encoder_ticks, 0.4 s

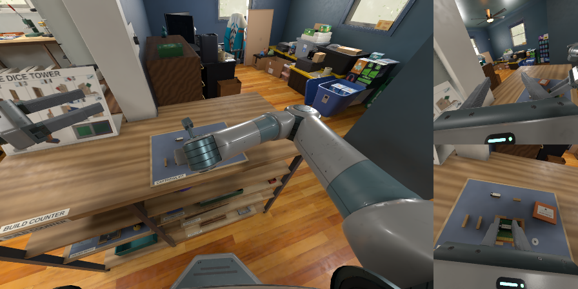R joints 80 10 -87 132 -140 106 97, 519 66 37, 66 18 -73, 26 -96 0, 35. L joints 8 52 31 136 -92 58 -7, 523 339 266, 79 -61 -7, -61 -78 -12, 88. Torso joints 624. Camera 135 -2 471, 70 -4 -72, -5 -100 0
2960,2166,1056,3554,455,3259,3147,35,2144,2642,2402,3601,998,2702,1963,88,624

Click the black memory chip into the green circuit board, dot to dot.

2986,2168,1011,3549,457,3224,3180,25,2144,2641,2399,3599,998,2702,1962,88,624
